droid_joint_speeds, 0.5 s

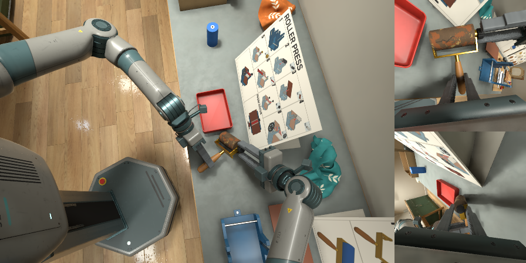R joints 59 39 -69 80 -70 67 -141, 635 -125 110, -12 70 -70, -26 -70 -66, 37. L joints 53 28 -85 107 57 -43 87, 516 -95 53, 11 -69 -71, 11 -70 70, 23. Torso joints 787. Base. Camera 458 -199 890, 9 26 -96, 87 -49 -5

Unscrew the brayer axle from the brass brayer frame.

[0.09, 0.02, -0.16, 0.00, 0.10, -0.07, 1.55, 0.71, 0.00, 0.00, 0.00, 0.00, 0.00, 0.00, 0.00, 0.90, 0.000, 0.000, 0.000, 0.000]
